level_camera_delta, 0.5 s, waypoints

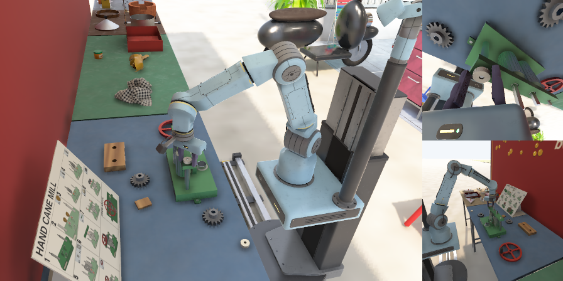R -61 686 889, -1 100 1, -87 -2 49, 41. Base. Camera 1650, 3 57 82, 100 -5 0

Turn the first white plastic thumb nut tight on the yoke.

R501500480501367500500 B500500500
